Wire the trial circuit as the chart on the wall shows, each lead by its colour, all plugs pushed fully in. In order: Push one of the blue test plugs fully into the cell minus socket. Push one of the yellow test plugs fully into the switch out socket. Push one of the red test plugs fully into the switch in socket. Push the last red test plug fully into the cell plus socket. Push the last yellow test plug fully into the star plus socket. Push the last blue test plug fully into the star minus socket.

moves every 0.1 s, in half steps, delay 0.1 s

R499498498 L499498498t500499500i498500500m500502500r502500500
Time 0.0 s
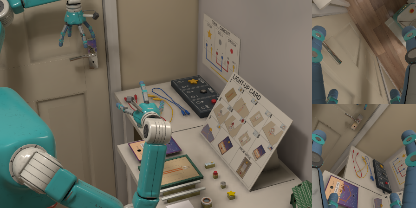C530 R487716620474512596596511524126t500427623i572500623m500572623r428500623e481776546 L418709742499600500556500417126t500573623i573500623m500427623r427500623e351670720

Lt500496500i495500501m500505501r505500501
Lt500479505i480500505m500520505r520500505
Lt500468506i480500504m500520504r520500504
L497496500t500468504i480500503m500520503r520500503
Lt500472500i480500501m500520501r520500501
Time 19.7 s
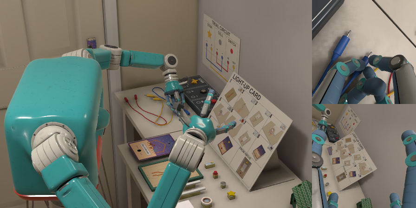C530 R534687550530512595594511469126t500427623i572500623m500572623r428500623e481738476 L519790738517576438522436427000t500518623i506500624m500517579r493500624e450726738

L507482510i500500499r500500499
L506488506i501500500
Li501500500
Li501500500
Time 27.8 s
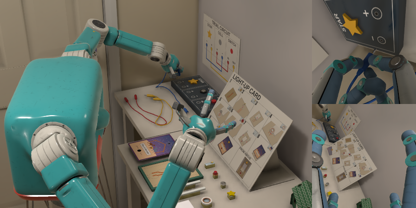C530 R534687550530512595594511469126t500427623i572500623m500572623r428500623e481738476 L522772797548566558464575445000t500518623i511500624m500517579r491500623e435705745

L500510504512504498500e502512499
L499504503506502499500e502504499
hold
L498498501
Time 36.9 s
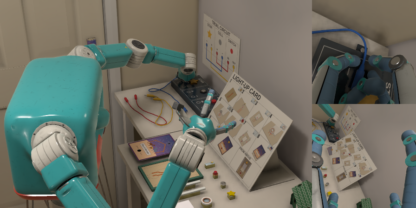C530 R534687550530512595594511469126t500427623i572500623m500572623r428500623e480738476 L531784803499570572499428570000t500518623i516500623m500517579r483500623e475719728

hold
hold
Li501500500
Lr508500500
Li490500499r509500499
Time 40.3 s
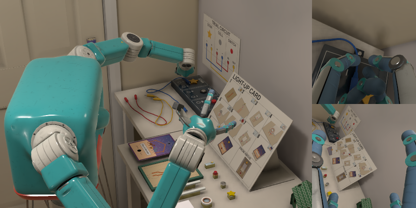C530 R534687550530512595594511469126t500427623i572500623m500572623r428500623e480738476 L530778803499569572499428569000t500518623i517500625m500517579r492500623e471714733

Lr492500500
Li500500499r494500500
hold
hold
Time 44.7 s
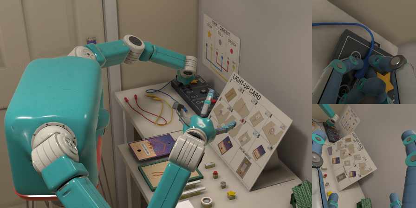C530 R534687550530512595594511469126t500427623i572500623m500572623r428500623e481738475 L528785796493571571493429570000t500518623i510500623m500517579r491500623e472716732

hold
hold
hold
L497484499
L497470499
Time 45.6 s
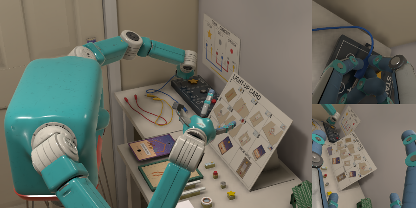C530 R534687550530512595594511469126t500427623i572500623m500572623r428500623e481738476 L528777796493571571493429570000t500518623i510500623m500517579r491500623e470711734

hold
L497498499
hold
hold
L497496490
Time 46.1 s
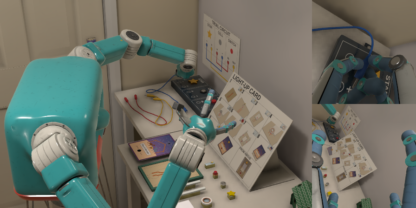C530 R534687550530512595594511469126t500427623i572500623m500572623r428500623e481738476 L528777796493571571493429570000t500518623i510500623m500517579r491500623e470711734

L496496475500504500500
L490496453500508500500
L484496433500512500500
L483500414500514500500
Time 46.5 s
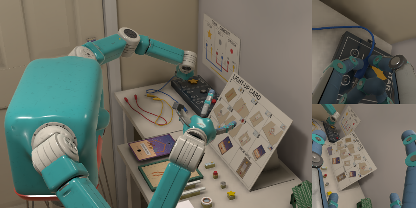C530 R534687550530512595594511469126t500427623i572500623m500572623r428500623e481738476 L527777788496571571496429570000t500518623i510500623m500517579r491500623e465707737

L483504402500514500500e477478512
L481508394500514500500e486484508
L483512393500516500500e493492504
L482516391498516501500
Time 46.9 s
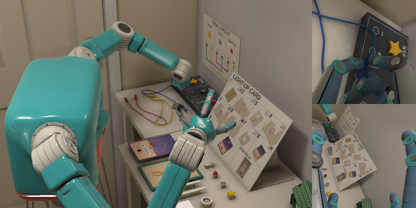C530 R534687550530512595594511469126t500427623i572500623m500572623r428500623e481738476 L524779767504570571503429570000t500518623i510500623m500517579r491500623e461704739

L484518395498514501500
L483522407500512500500
L487528421500510500500
L490532439500508500500
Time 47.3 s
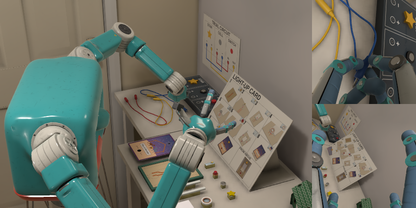C530 R534687550530512595594511469126t500427623i572500623m500572623r428500623e481738475 L521784746511570570511429570000t500518623i510500623m500517579r491500623e463708738

L492534456500506500500
L495528473500504500500
L497522486
L498514492
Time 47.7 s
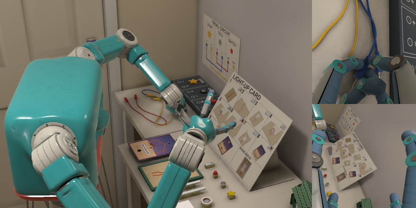C530 R534687550530512595594511469126t500427623i572500623m500572623r428500623e481738475 L520791738514570570513429569000t500518623i510500623m500517579r491500623e465713736

L499508498
hold
hold
hold
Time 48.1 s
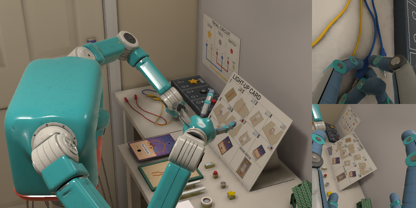C530 R534687550530512595594511469126t500427623i572500623m500572623r428500623e481738475 L520792737514570570513429569000t500518623i510500623m500517579r491500623e465714736

Li501500499r499500499
Li508500500r492500500
Li508500500r492500500
Li508500499r492500499
Li507500500r495500500
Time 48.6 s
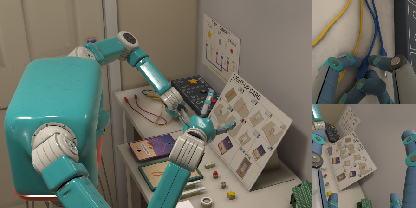C530 R534687550530512595594511469126t500427623i572500623m500572623r428500623e481738475 L520793737514571570513429569000t500518623i517500622m500517579r484500622e465714736

Li503500501r499500501
Li499500501r501500501
Li497500501
Li494500500r503500500
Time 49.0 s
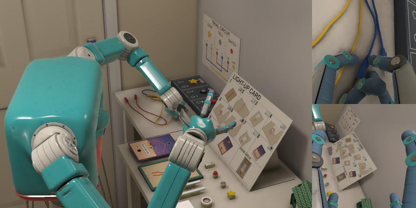C530 R534687550530512595594511469126t500427623i572500623m500572623r428500623e481738475 L520792737514571570513429569000t500518623i519500623m500517579r483500623e465714736

Li493500500r502500500
Li492500499r501500500
hold
Li498500499r499500500
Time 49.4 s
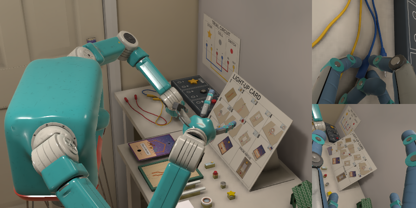C530 R534687550530512595594511469126t500427623i572500623m500572623r428500623e481738475 L520793737514571570514429569000t500518623i512500623m500517579r484500623e465714736

Li503500500
Li505500500
hold
hold
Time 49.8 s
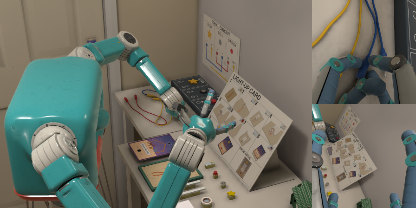C530 R534687550530512595594511469126t500427623i572500623m500572623r428500623e481738475 L520793737514571570513429569000t500518623i515500623m500517579r484500623e465714736

L498488501494500497500i502500501r499500501
L498478501485496492500
L497472504475492491500
L499472503467490490500
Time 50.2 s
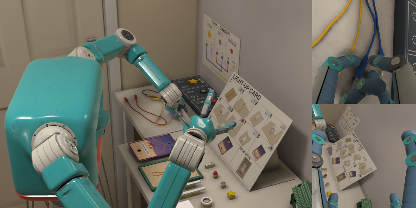C530 R534687550530512595594511469126t500427623i572500623m500572623r428500623e481738475 L520789737515577562509436576000t500518623i517500623m500517579r483500624e462709738

L500474504464488488500r501500499
L498478505464488488500
L498482505466486491500
L500484504464486492500
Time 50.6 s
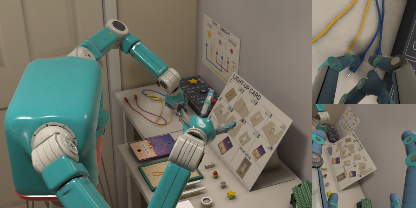C530 R534687550530512595594511469126t500427623i572500623m500572623r428500623e481738475 L520785738517589542497458591000t500518623i517500624m500517579r484500623e454701742

L501486506464486492500
L499488507463486495500
L499492507464486497500
L501494506466482496500
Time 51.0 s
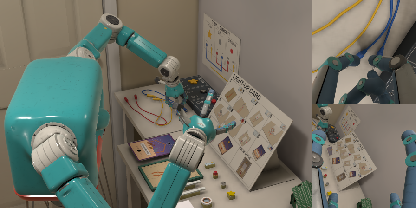C530 R534687550530512595594511469126t500427623i572500623m500572623r428500623e481738475 L520784739517597519485484598000t500518623i517500624m500517579r484500623e449697743

L502494504475464495500
L498496501483444493500
L497498499486424492500
L500498500486410492500
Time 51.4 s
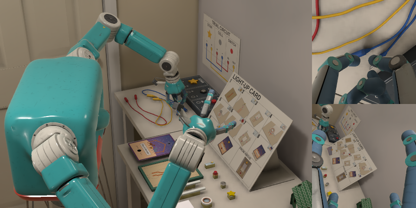C530 R534687550530512595594511469126t500427623i572500623m500572623r428500623e481738475 L521783739518598510448500586000t500518623i517500624m500517579r484500623e448696743

L499498498485404492500
L497498499484402491500e500500500
L498498501484402491500
L500496500484402491500
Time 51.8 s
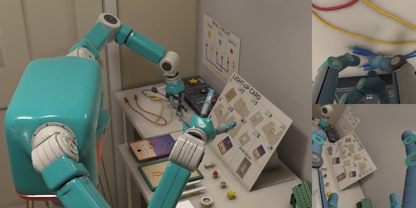C530 R534687550530512595594511469126t500427623i572500623m500572623r428500623e481738475 L521783739517598511406513531000t500518623i517500624m500517579r484500623e448697743

L499498498484400491500
L500498500483402489500
L498498501483400489500e502498499
L498496501484402491500
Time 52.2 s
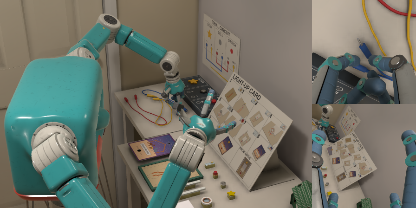C530 R534687550530512595594511469126t500427623i572500623m500572623r428500623e481738476 L521783739517598510411520459000t500518623i517500624m500517579r484500623e448697743

L498496501484400491500
L498498501484404491500
L498498501486416492500
L500498500487430493500
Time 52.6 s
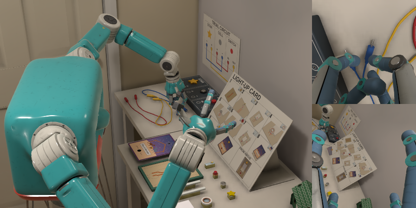C530 R534687550530512595594511469126t500427623i572500623m500572623r428500623e481738476 L521783739517598510459516410000t500518623i517500624m500517579r484500623e448698743

L500498500478454498500
L500496504468474499500
L502496508463482499500
L501498506464484501500
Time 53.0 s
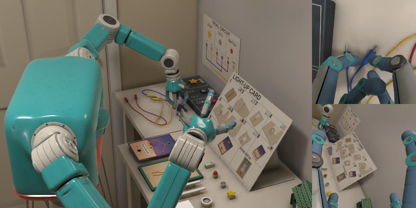C530 R534687550530512595594511469126t500427623i572500623m500572623r428500623e481738476 L521783740517598494484497401000t500518623i517500624m500517579r484500623e447699743

L502500504465486503500
L501502506466486505500
L501504506464486506500
L501504506464486506500
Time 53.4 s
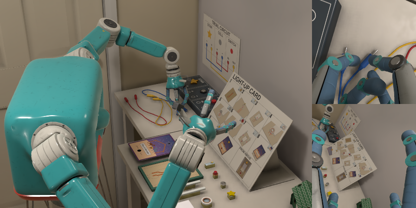C530 R534687550530512595594511469126t500427623i572500623m500572623r428500623e481738476 L521784740515594471495471404000t500518623i517500624m500517579r484500623e449704743

L500506504464486508500
L500506504465486510500
L502508504465488512500
L502508504467488511500
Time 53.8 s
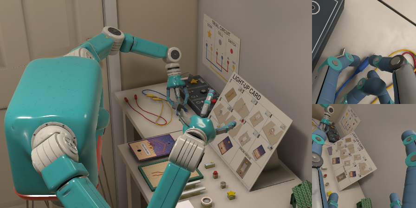C530 R534687550530512595594511469126t500427623i572500623m500572623r428500623e481738476 L521786741513585448507447415000t500518623i517500624m500517579r484500623e454713741

L501506502473490510500
L499504503481494508500
L498502501490498503500
hold
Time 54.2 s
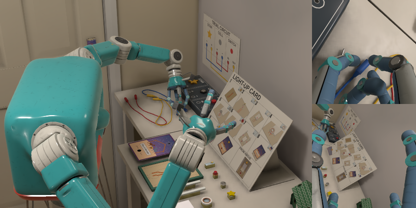C530 R534687550530512595594511469126t500427623i572500623m500572623r428500623e481738475 L522787741512577437514436425000t500518623i517500624m500517579r484500623e460719737

L498498501500500500500
hold
hold
hold
hold
